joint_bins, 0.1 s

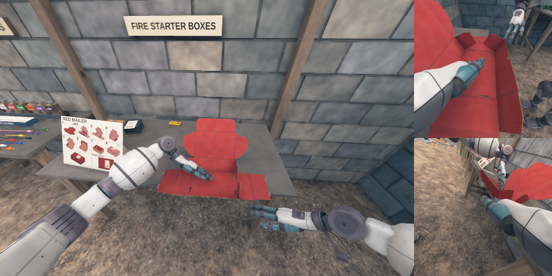R joints 36 78 -49 122 91 -31 -35, 443 -268 778, -7 15 -99, 50 86 10, 36, tips 73 128 92, 38 177 119, 7 190 125. L joints 58 37 -41 90 85 -87 -23, 609 143 804, -52 -3 -86, -36 92 19, 35, tips 72 -128 92, 38 -178 120, 6 -190 126. Torso joints 479. Base. Camera 199 8 1455, 78 7 -62, 10 -100 0

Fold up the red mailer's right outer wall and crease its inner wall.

121 125 129 120 146 138 103 78 128 128 128 128 128 128 128 128 128 128 128 128 128 128 128 128 45 128 128 128 128 128 128 128 128 128 128 128 128 128
